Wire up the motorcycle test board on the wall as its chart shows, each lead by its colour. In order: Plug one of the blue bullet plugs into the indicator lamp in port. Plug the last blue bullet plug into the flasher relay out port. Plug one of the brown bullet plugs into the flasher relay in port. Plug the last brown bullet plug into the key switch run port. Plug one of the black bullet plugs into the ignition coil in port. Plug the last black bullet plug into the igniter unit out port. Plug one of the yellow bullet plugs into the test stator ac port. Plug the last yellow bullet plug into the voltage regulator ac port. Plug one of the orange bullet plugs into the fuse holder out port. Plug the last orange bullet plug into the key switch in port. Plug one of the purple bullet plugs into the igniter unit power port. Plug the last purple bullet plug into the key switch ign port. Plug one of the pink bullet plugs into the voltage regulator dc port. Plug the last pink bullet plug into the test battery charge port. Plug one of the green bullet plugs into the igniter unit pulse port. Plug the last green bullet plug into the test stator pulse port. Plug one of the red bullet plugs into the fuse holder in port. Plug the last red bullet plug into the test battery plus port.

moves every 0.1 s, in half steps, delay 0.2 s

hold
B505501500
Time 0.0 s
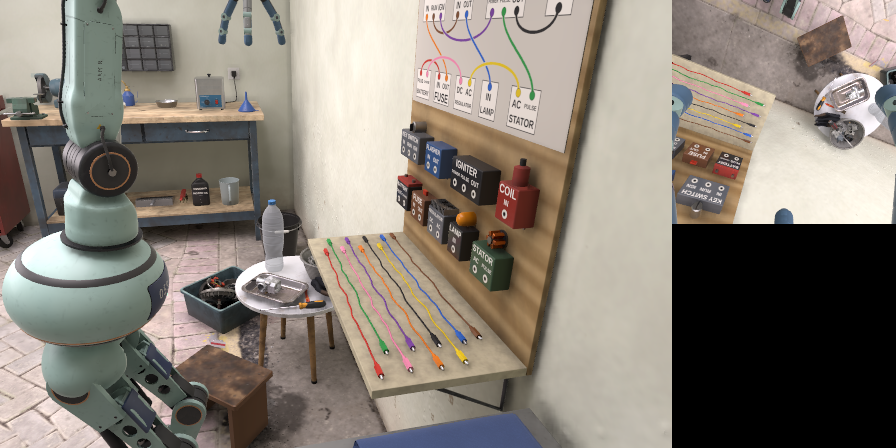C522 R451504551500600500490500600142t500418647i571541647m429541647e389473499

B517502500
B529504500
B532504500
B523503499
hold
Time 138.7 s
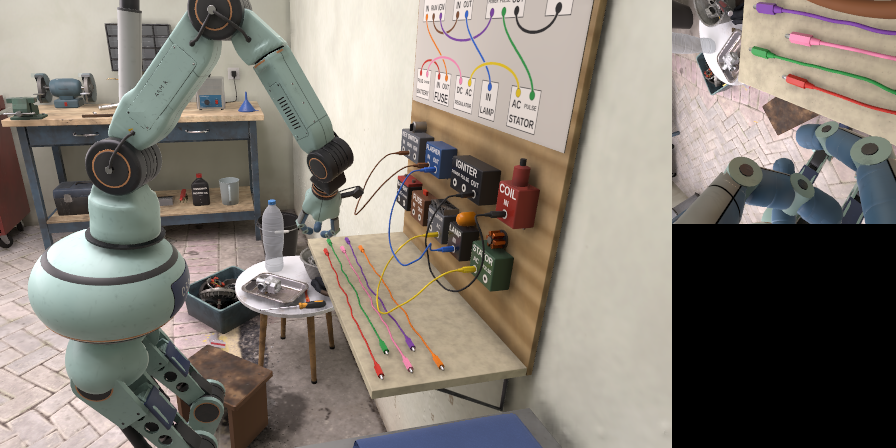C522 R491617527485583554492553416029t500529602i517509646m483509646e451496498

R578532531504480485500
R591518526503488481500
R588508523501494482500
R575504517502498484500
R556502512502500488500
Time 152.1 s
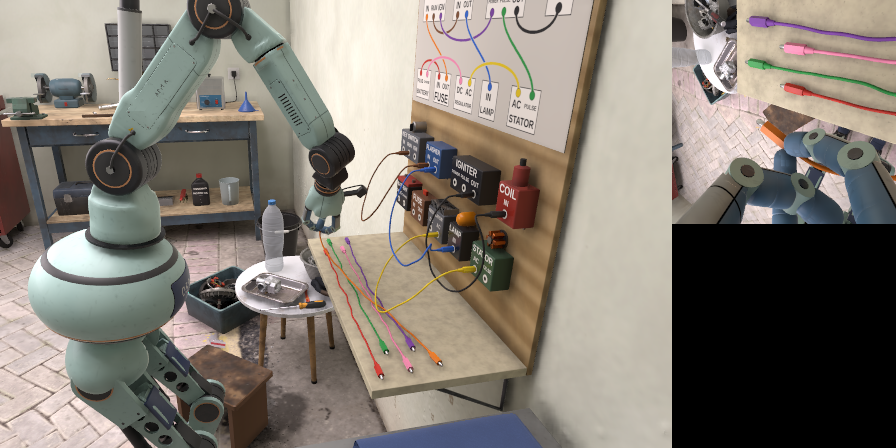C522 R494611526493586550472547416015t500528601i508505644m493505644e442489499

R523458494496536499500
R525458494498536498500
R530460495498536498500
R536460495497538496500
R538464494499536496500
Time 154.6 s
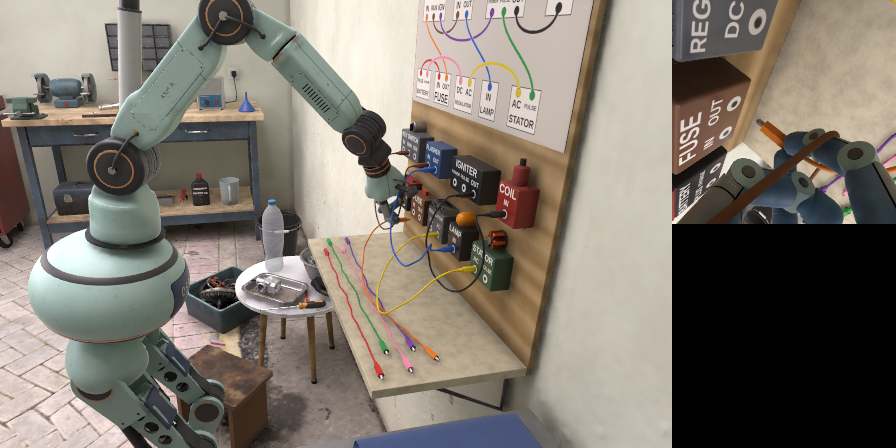C522 R540603522539586533410544492014t500528601i508505644m493505644e448494502

R515500506501510492500
R515500504501506496500
R514500502
R514498502
R512498502
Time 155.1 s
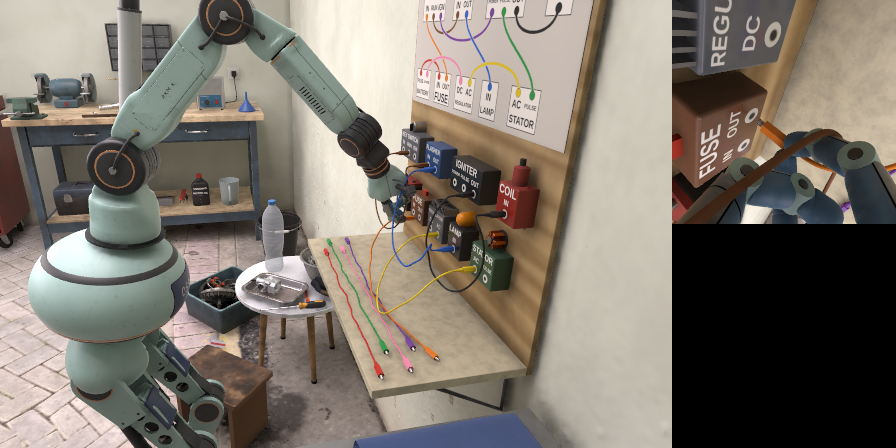C522 R544603524547583531413549500014t500528601i508504644m493505644e449494503

R510498502
R512496502
R510498502
Rt500499499
hold
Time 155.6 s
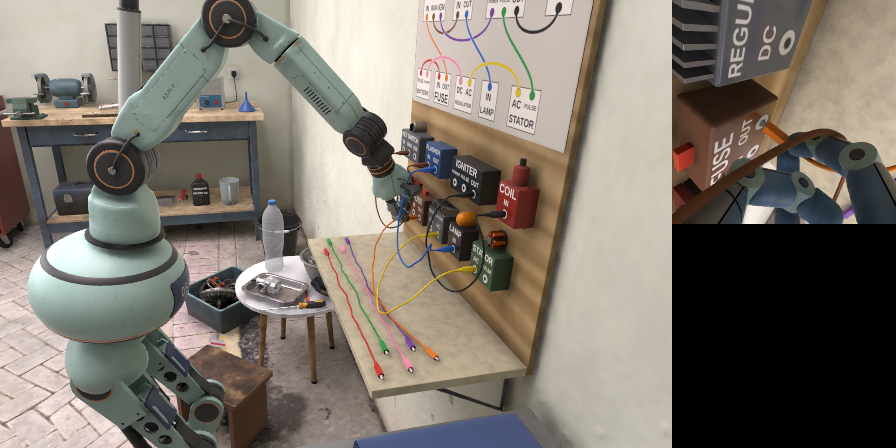C522 R546602524547583531413549500017t500528601i508507645m494508644e450495503

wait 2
Rt500501501i491493495m508491494
Rt500501502i486489490m513488490
Ri486490490
Rt500500502m514490490
Ri486493491m514492490
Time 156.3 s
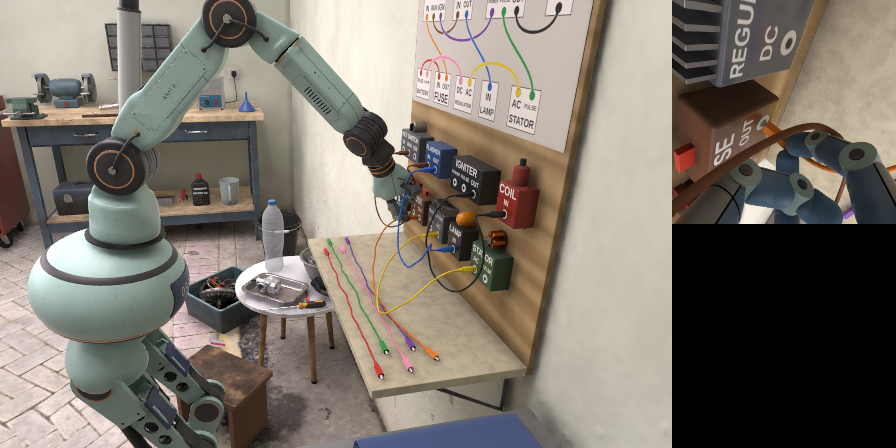C522 R546603524547583531413549500015t500528601i508505645m493505644e450495503

Rt500500499i486494491m513493491
Rt500500498
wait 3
R514500502
R519500503
R523500505
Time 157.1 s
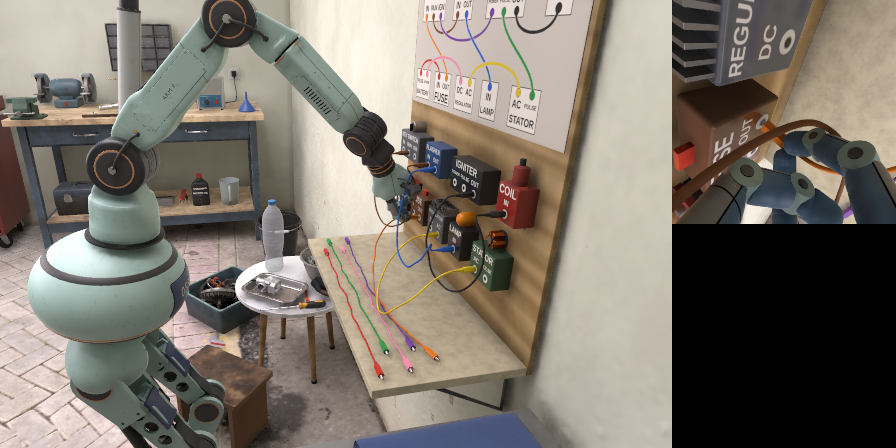C522 R546602524546583531413549500014t500528600i508504644m493505644e450495503

R525500504
R523500505
R523498505
Rt500500499
hold
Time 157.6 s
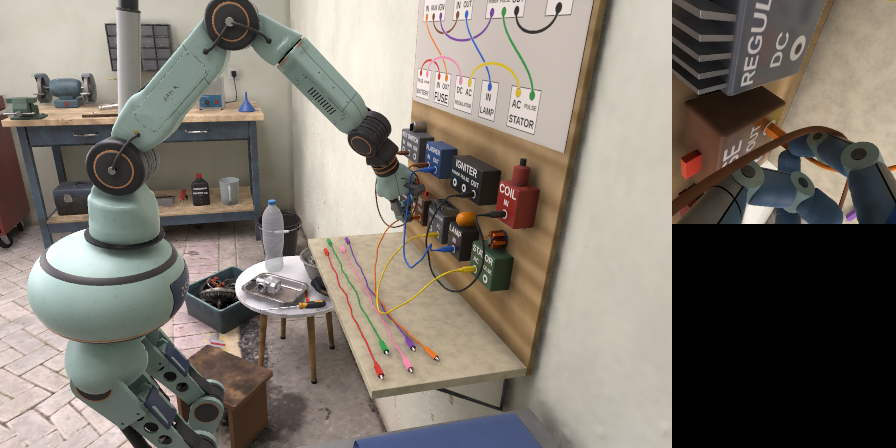C522 R548602524546583531413548500018t500528600i509509645m494509644e452497503

R510502500
R502502500t500500501
R502502500
Rt500500502i485492491m513490491
hold
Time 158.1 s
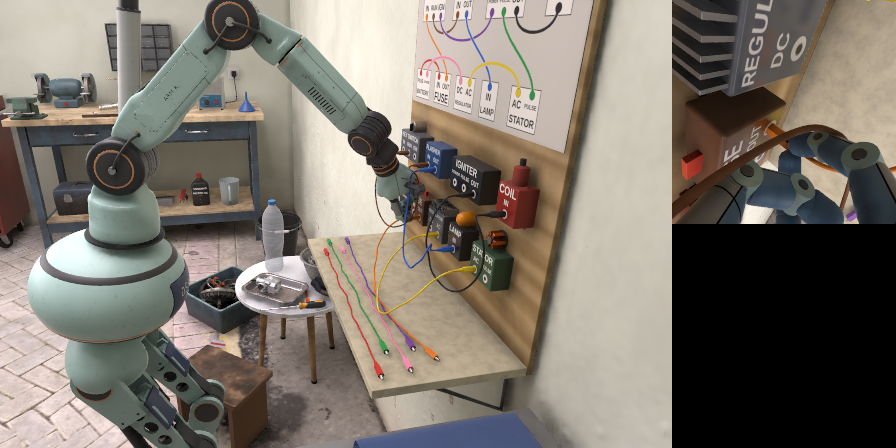C522 R548603524546583531413549500017t500528600i509507645m494507644e451496503

hold
Rt500500501i508504499m492504499
Rt500500498
hold
Ri509505501m490505501
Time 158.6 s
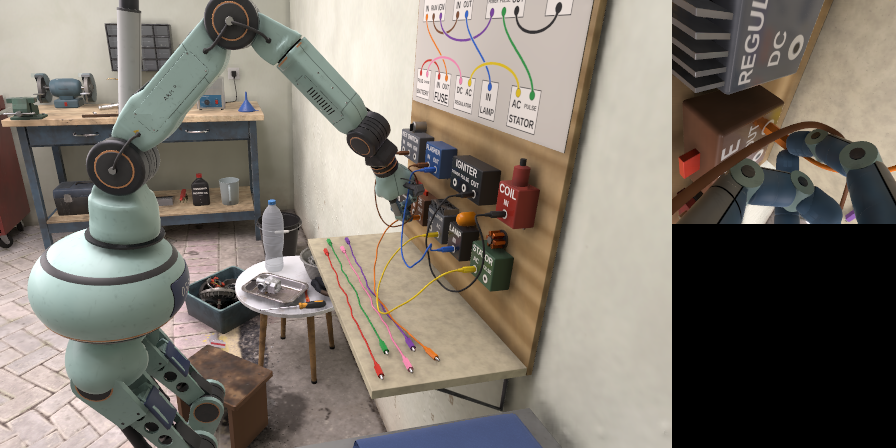C522 R548602524547583531413549500018t500528602i510507644m492508643e451496503

Ri503502502m495501503
Rt500500501i501500502m497499503
hold
Rt500500502i498499501m501498501
Rt500500502i499499501
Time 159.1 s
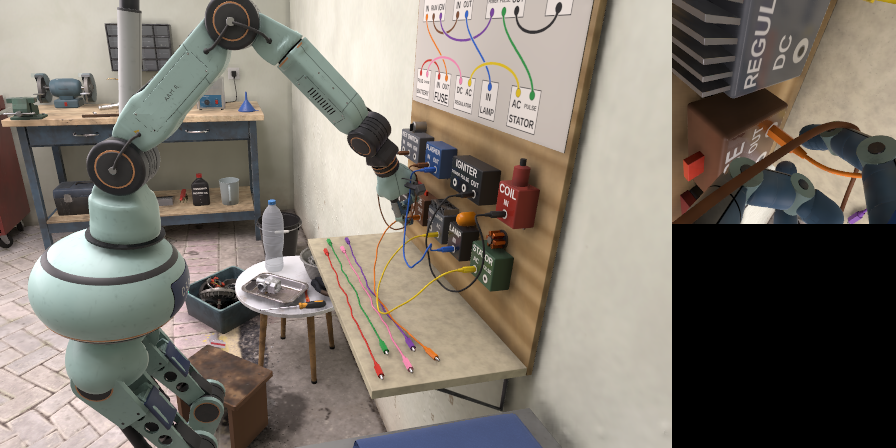C522 R549602524547583531413549500031t500528600i518511646m482511646e451496503

hold
hold
R483486495
R464472487498498500500
R441462485496492503500
R423458488494482503500
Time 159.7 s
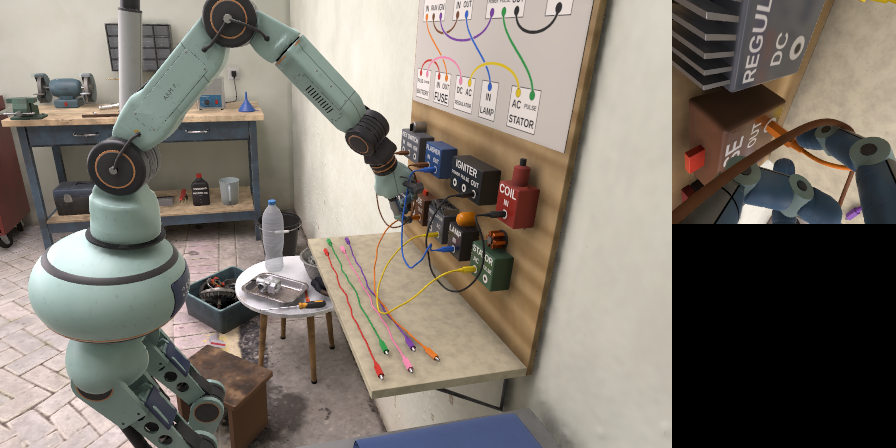C522 R545599523547583531413550500029t500528602i517510647m483510646e447493503

R411460487493476505500
R403466485493476505500
R401476477495486507500
R400484467497496507500
R410496451497508507500
